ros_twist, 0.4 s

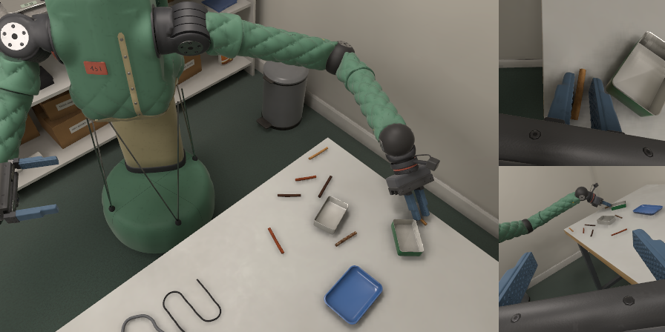R 655 -51 259, -14 99 -7, 99 13 -10, 110. L 673 821 19, 71 26 -66, 33 -94 0, 19. Camera 1217 294 949, -63 8 -77, 12 99 0

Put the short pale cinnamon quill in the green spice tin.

right_twist: {linear: {x: 0.000, y: 0.000, z: 0.000}, angular: {x: 0.00, y: 0.00, z: 0.00}}
right_gripper: {position: 0.110}
left_twist: {linear: {x: 0.000, y: 0.001, z: -0.004}, angular: {x: -0.01, y: 0.00, z: 0.00}}
left_gripper: {position: 0.007}
